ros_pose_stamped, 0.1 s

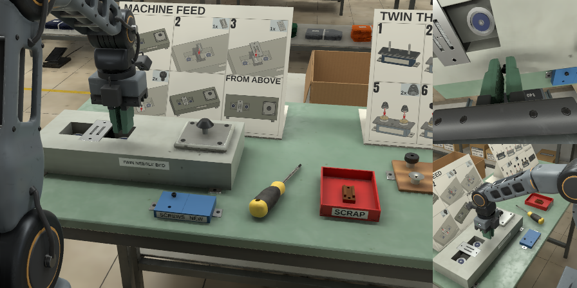R 490 -4 102, -1 0 -100, -4 -100 0, 8. Base. Camera -324 -314 516, 87 13 -48, 15 -99 -1
pose: {position: {x: 0.4902, y: -0.0038, z: 0.1022}, orientation: {x: 1.000, y: -0.021, z: -0.003, w: 0.002}}
gripper: {position: 0.0077}
base: {forward: 0.0000, left: 0.0000, turn_left: 0.000}

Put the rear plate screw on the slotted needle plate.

pose: {position: {x: 0.5306, y: 0.0301, z: 0.1012}, orientation: {x: 1.000, y: -0.022, z: -0.001, w: 0.000}}
gripper: {position: 0.0000}
base: {forward: 0.0002, left: 0.0000, turn_left: 0.000}
